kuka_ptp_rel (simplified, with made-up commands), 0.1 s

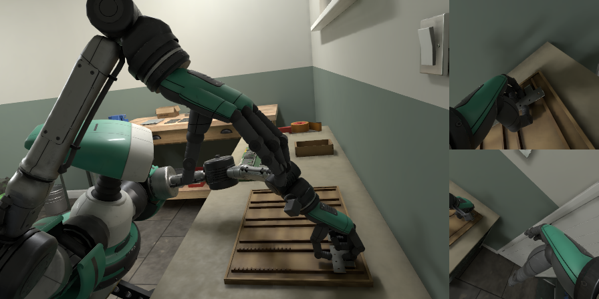R joints 162 49 -82 65 -90 108 -164, 554 -350 1174, -1 0 -100, 100 0 -1, 96, tips 15 -12 123, 21 106 124, 4 106 125, -13 107 122, -28 104 102. L joints 121 2 -81 60 61 -81 57, 710 -75 862, 0 -1 -100, -100 2 0, 10, tips 17 -28 106, 18 -62 107, 7 -43 73, -10 -40 65, -21 -39 58. Torso joints 62. Base. Camera 628 -729 1304, -20 95 -25, 98 17 -13

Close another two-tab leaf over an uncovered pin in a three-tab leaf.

L: PTP_REL {A1 0.11, A2 -0.12, A3 0.10, A4 -0.27, A5 0.07, A6 -0.06, A7 -0.18}
L: GRIP(4.6)
L: SET_middle({middle_x 0.0, middle_y -0.1, middle_z -1.1})
L: SET_ring({ring_x 0.0, ring_y 0.0, ring_z -1.1})
